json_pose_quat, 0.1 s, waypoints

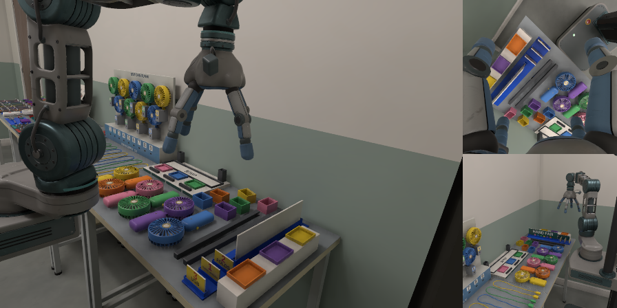R 330 -359 331, 0 0 -100, 0 100 0, 160, tips 0 -93 158, 93 0 158, 0 93 158, -93 0 158. Base. Camera -7 -760 464, 67 68 -30, 73 -68 7
{"arm": {"position": [0.330, -0.359, 0.331], "rotation": [0.000, 0.000, 1.000, 0.000], "gripper": 0.160, "thumb": [0.000, -0.093, 0.158], "index": [0.093, 0.000, 0.158], "middle": [0.000, 0.093, 0.158], "ring": [-0.093, 0.000, 0.158]}, "base": [0.000, 0.000, 0.000]}

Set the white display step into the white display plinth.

{"arm": {"position": [0.334, -0.362, 0.328], "rotation": [0.000, 0.022, 1.000, 0.000], "gripper": 0.159, "thumb": [0.000, -0.087, 0.158], "index": [0.087, 0.000, 0.158], "middle": [0.000, 0.087, 0.158], "ring": [-0.087, 0.000, 0.158]}}
